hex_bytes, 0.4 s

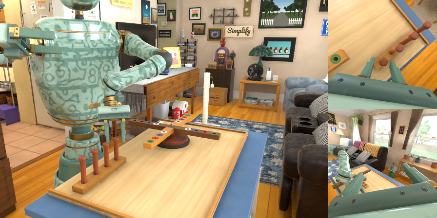R -290 18 694, 98 7 20, 22 -34 -92, 110. L -167 350 832, 11 88 -46, -97 0 -24, 42. Base. Camera 1230, 0 27 96, 100 -1 0

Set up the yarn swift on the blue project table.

8008008008008008000007B27FF9E38008008009D7800800800
